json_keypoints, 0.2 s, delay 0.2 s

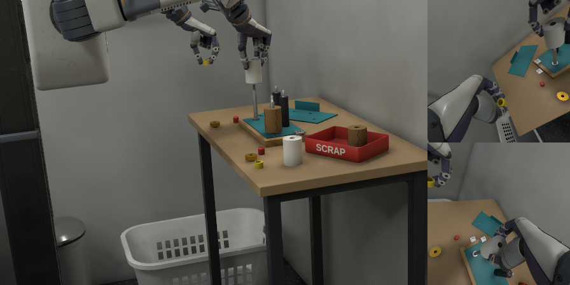R 546 104 190, 0 0 -100, 82 57 0, 36, tips 16 20 124, 24 70 126, 6 71 125, -10 43 56, -22 42 51. L 459 323 178, -1 0 -100, -100 -1 1, 14, tips 15 -32 124, 24 -61 126, 7 -60 125, -10 -43 56, -22 -41 51. Base. Camera -4 -1795 540, 21 94 -28, 97 -24 -8
{"right": {"points": [546.3, 104.1, 310.5, 523.4, 88.1, 190.5, 569.2, 119.5, 190.4], "thumb": [16.0, 20.0, 124.2], "index": [24.5, 70.3, 125.6], "middle": [6.0, 70.7, 124.9], "ring": [-10.5, 43.0, 55.8], "little": [-22.1, 42.0, 51.1]}, "left": {"points": [459.6, 322.4, 298.3, 441.9, 322.7, 178.4, 476.0, 322.9, 178.2], "thumb": [14.9, -31.5, 124.4], "index": [23.9, -61.2, 125.6], "middle": [7.0, -60.1, 124.9], "ring": [-10.1, -43.1, 56.0], "little": [-21.7, -41.3, 51.1]}, "base": [0.0, 0.0, 0.000]}

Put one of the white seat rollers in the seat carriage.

{"right": {"points": [545.4, 103.4, 292.6, 528.6, 92.4, 172.5, 562.0, 115.7, 172.7], "thumb": [19.0, 49.9, 115.2], "index": [22.1, 54.4, 121.0], "middle": [6.2, 57.0, 119.9], "ring": [-10.2, 42.4, 55.8], "little": [-21.7, 42.0, 51.3]}, "left": {"points": [459.5, 322.3, 298.4, 448.8, 322.7, 178.4, 468.8, 322.9, 178.3], "thumb": [15.4, -40.8, 121.6], "index": [22.9, -55.3, 123.5], "middle": [6.6, -57.5, 123.4], "ring": [-10.2, -43.4, 55.8], "little": [-21.0, -40.5, 51.8]}, "base": [-0.1, 0.0, 0.000]}
